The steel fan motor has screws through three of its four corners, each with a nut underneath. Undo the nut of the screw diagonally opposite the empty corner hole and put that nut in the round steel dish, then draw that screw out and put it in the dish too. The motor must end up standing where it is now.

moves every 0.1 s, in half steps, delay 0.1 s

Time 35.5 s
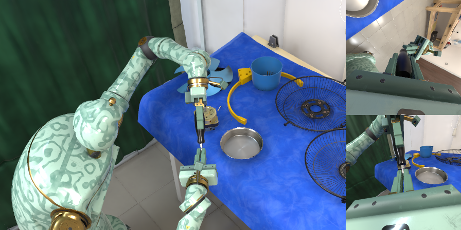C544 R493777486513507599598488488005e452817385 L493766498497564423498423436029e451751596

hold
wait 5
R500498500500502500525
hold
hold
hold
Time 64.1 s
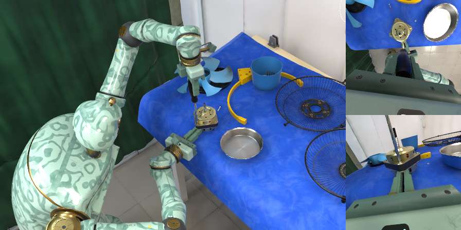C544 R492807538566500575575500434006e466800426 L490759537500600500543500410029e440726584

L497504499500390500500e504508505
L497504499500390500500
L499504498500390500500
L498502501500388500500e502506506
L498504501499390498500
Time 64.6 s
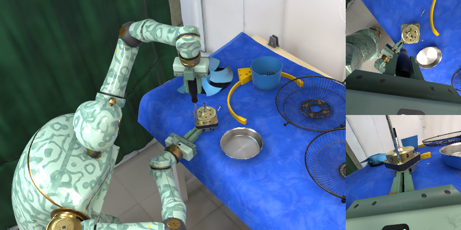C544 R492807538566500575575500434006e466800426 L490758537500600501599500489029e439726584

L497504499497390499500
L499504498500390500500
L499504498500390500500e505506503
L500504500498390501500
L500504500497398499500
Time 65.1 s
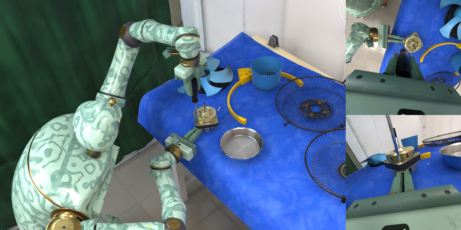C544 R492807538566500575575501434006e466800426 L490758536500600501561499579029e440726584

L499504498500436500500
L499504498500476500500
hold
hold
R498498501499500498510 L498504501498544501500
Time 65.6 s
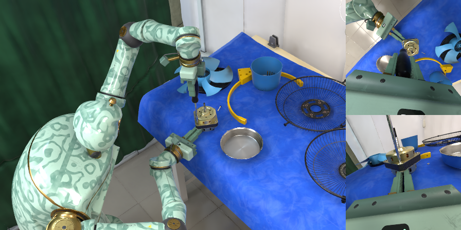C544 R492807538566500575575500434006e466800426 L490758536500600501526499596029e440726584

R498498501499500498507 L499504503498590501500e503508508
L499502503497608499500
L500504500498610501500
L500504500500610500500
L500502500500610500500e504504505
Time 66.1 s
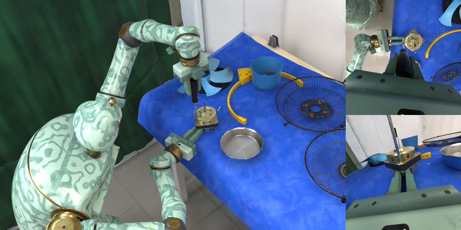C544 R492807538566500575575500434013e466800426 L490759536500600500589500545029e440726584

L501502502498610501500
L501504502498610501500
L500504500498610501500
L500502500500610500500e503504501
L500502500500610500500
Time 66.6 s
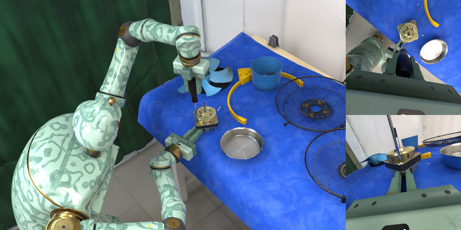C544 R492807538566500575575500434013e466799426 L490759537500600500585500448029e439726584

R500498500 L500504500498610501500
L499502498498610501500
L499502498500610500500e503504501
L499504498500610500500
L500504500498610501500
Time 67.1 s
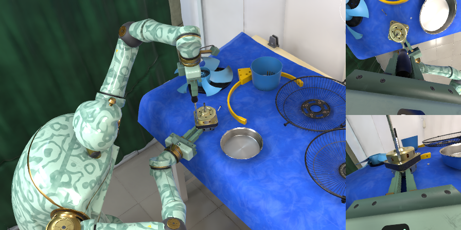C544 R492807538566500575575500434013e466800426 L490759536500600500500500400029e440726584

L500502500498610501500
L499504498498610501500e503504503
L497504499500610500500
L497504499498612501500
L497502499498610501500e503504503
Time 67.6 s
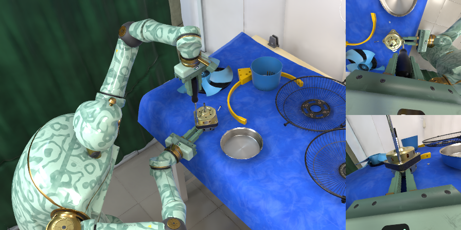C544 R492807538566500575575500434013e466800426 L490759536500600500415500448029e439725583

L499504498500610500500
L498504501498610501500
L498502501498610501500e501504504
L498504501500610500500
L497504499500610500500
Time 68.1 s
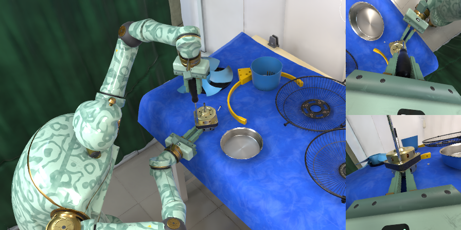C544 R492807538566500575575500434013e466800426 L490758536500600500411500545029e439725583

L497502499500610500500e503502501
R500498500500500500487 L498504501500596500500
L500504500498520501500
L500502500500438500500
L500504500500400500500e504504501
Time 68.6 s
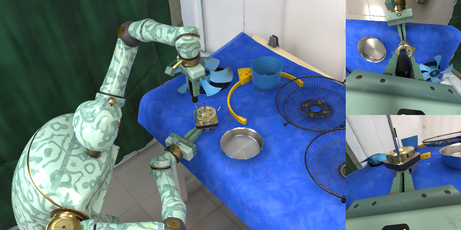C544 R492807538566500575575500434006e466799426 L490758536500600501449500586029e439725583

L500504500500392500500
L501504502500390500500
L500502500500390500500e504504505
L500504500500390500500
L501504502500390500500
